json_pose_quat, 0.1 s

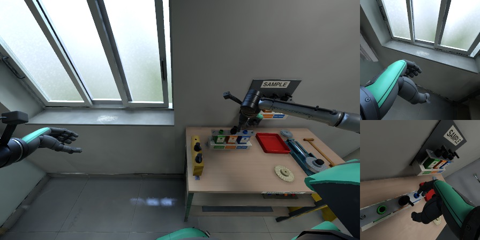R 431 -456 184, 0 0 -100, 40 -91 0, 56, tips 15 12 124, 24 82 125, 6 82 125, -10 40 66, -22 39 60. L 467 254 254, 25 -51 -82, -91 -42 -1, 64, tips 15 -7 124, 21 -86 125, 4 -86 126, -12 -87 121, -28 -89 109. Base. Camera 102 -24 600, 72 -22 -65, -28 -96 1
{"right": {"position": [0.431, -0.456, 0.184], "rotation": [0.000, 0.978, 0.207, -0.001], "gripper": 0.056, "thumb": [0.015, 0.012, 0.124], "index": [0.024, 0.082, 0.125], "middle": [0.006, 0.082, 0.125], "ring": [-0.010, 0.040, 0.066], "little": [-0.022, 0.039, 0.060]}, "left": {"position": [0.467, 0.254, 0.254], "rotation": [0.157, 0.803, -0.515, 0.255], "gripper": 0.064, "thumb": [0.015, -0.007, 0.124], "index": [0.021, -0.086, 0.125], "middle": [0.004, -0.086, 0.126], "ring": [-0.012, -0.087, 0.121], "little": [-0.028, -0.089, 0.109]}, "base": [0.000, 0.000, 0.000]}

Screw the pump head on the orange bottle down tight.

{"right": {"position": [0.435, -0.455, 0.183], "rotation": [0.001, 0.978, 0.207, -0.001], "gripper": 0.054, "thumb": [0.015, 0.014, 0.124], "index": [0.024, 0.080, 0.125], "middle": [0.006, 0.080, 0.125], "ring": [-0.010, 0.040, 0.065], "little": [-0.021, 0.039, 0.060]}, "left": {"ring": [-0.012, -0.086, 0.121], "little": [-0.027, -0.089, 0.110]}}
